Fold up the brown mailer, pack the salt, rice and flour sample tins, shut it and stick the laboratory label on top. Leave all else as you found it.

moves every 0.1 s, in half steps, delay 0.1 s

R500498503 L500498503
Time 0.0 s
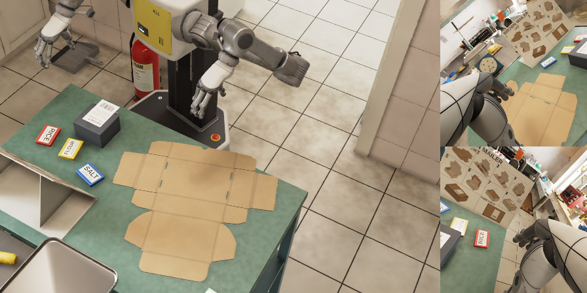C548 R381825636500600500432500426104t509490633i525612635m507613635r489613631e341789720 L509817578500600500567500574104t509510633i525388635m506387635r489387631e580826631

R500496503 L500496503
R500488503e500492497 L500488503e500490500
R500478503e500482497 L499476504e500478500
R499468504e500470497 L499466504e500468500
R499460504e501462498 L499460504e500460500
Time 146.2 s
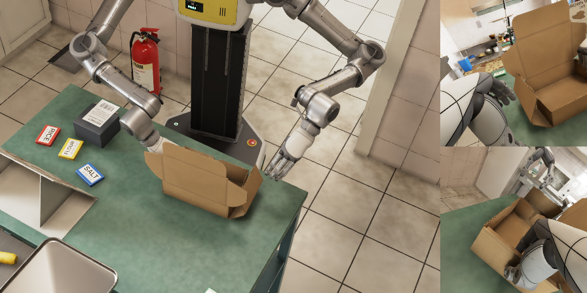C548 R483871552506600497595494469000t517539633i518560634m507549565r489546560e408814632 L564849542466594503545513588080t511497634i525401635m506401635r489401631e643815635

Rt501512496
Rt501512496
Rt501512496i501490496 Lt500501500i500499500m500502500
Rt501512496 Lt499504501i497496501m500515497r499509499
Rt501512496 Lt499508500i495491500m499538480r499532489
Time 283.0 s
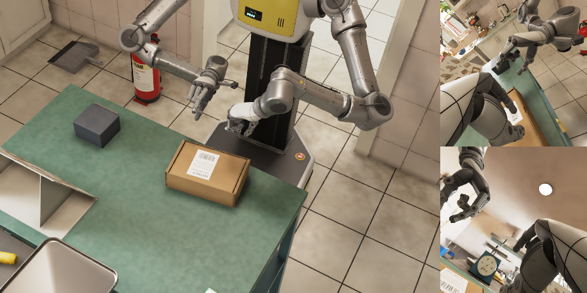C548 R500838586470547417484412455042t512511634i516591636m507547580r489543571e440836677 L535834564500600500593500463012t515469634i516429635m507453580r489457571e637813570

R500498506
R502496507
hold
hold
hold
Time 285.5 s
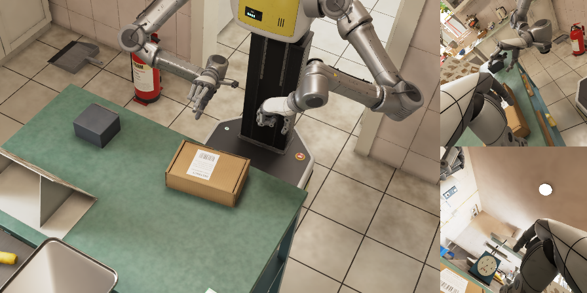C548 R500838587470547417484412455042t512511634i516591636m507547580r489543571e440836677 L560829565500600500593500463042t512489634i516410635m506453580r489457571e660808577

done
